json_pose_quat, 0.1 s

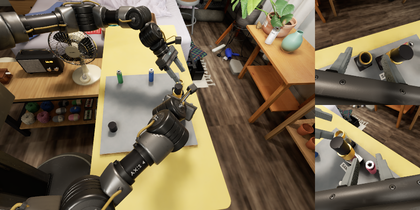R 740 119 131, 49 59 -64, 77 -64 0, 36. L 752 281 132, 59 -39 -71, -55 -83 0, 64. Base. Camera 552 -253 666, 12 57 -81, 99 -14 4
{"right": {"position": [0.740, 0.119, 0.131], "rotation": [0.180, -0.820, -0.385, -0.383], "gripper": 0.036}, "left": {"position": [0.752, 0.281, 0.132], "rotation": [0.112, 0.884, -0.266, 0.367], "gripper": 0.064}, "base": [0.000, 0.000, 0.000]}

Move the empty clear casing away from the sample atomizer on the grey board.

{"left": {"rotation": [0.111, 0.885, -0.266, 0.367]}}
